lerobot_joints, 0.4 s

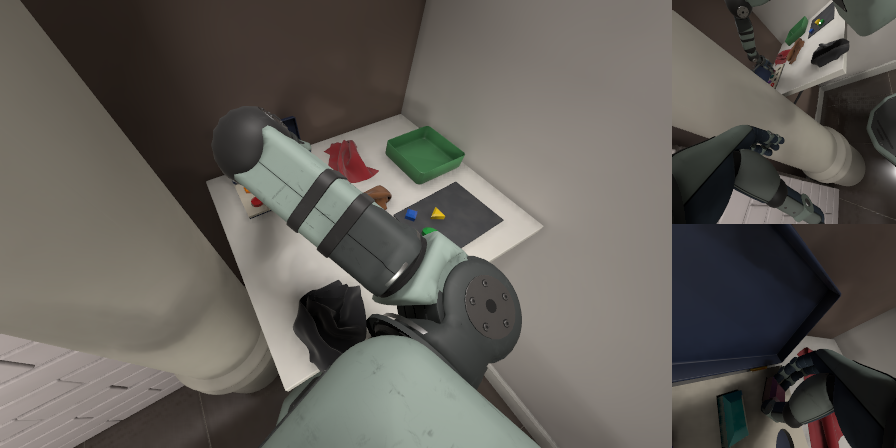R joints 114 -13 -39 78 -7 -29 76, 594 -397 26, 0 0 -100, 28 -96 0, 21, tips 13 20 105, 20 55 105, 5 54 105, -8 35 51. L joints 103 107 121 137 83 -42 -100, 270 329 164, 1 0 -100, -58 82 -1, 81, tips 13 10 103, 18 -89 104, 3 -90 105, -11 -90 102. Torso joints 668. Base. Head -46 54. Camera 104 -51 551, 41 -42 -81, -72 -70 0
{"right_j1.pos": 113.7, "right_j2.pos": -13.0, "right_j3.pos": -38.9, "right_j4.pos": 77.7, "right_j5.pos": -6.5, "right_j6.pos": -29.1, "right_j7.pos": 75.5, "right_grip.pos": 27, "right_thumb_x.pos": 13.3, "right_thumb_y.pos": 20.5, "right_thumb_z.pos": 104.8, "right_index_x.pos": 19.8, "right_index_y.pos": 54.9, "right_index_z.pos": 105.2, "right_middle_x.pos": 5.1, "right_middle_y.pos": 54.2, "right_middle_z.pos": 105.3, "right_ring_x.pos": -8.5, "right_ring_y.pos": 34.9, "right_ring_z.pos": 51.2, "left_j1.pos": 102.6, "left_j2.pos": 106.7, "left_j3.pos": 121.1, "left_j4.pos": 136.9, "left_j5.pos": 82.7, "left_j6.pos": -41.5, "left_j7.pos": -99.6, "left_grip.pos": 100, "left_thumb_x.pos": 12.6, "left_thumb_y.pos": 10.3, "left_thumb_z.pos": 103.3, "left_index_x.pos": 17.7, "left_index_y.pos": -89.0, "left_index_z.pos": 104.3, "left_middle_x.pos": 3.4, "left_middle_y.pos": -89.5, "left_middle_z.pos": 105.3, "left_ring_x.pos": -10.5, "left_ring_y.pos": -90.1, "left_ring_z.pos": 102.1, "t1.pos": 668.1, "forward.pos": 0.0, "left.pos": 0.0, "turn_left.pos": 0.0, "pan.pos": -45.7, "tilt.pos": 54.3}

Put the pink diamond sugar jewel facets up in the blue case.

{"right_j1.pos": 113.5, "right_j2.pos": -12.9, "right_j3.pos": -38.8, "right_j4.pos": 77.5, "right_j5.pos": -6.4, "right_j6.pos": -29.0, "right_j7.pos": 75.6, "right_grip.pos": 9, "right_thumb_x.pos": 13.0, "right_thumb_y.pos": 25.2, "right_thumb_z.pos": 103.5, "right_index_x.pos": 19.6, "right_index_y.pos": 53.7, "right_index_z.pos": 104.5, "right_middle_x.pos": 5.0, "right_middle_y.pos": 51.4, "right_middle_z.pos": 104.4, "right_ring_x.pos": -8.5, "right_ring_y.pos": 34.9, "right_ring_z.pos": 51.1, "left_j1.pos": 102.6, "left_j2.pos": 106.7, "left_j3.pos": 121.1, "left_j4.pos": 136.9, "left_j5.pos": 82.7, "left_j6.pos": -41.5, "left_j7.pos": -99.6, "left_grip.pos": 100, "left_thumb_x.pos": 12.6, "left_thumb_y.pos": 10.3, "left_thumb_z.pos": 103.3, "left_index_x.pos": 17.7, "left_index_y.pos": -89.0, "left_index_z.pos": 104.3, "left_middle_x.pos": 3.4, "left_middle_y.pos": -89.5, "left_middle_z.pos": 105.3, "left_ring_x.pos": -10.5, "left_ring_y.pos": -90.1, "left_ring_z.pos": 102.1, "t1.pos": 668.1, "forward.pos": -0.2, "left.pos": -0.1, "turn_left.pos": 0.0, "pan.pos": -45.7, "tilt.pos": 54.3}
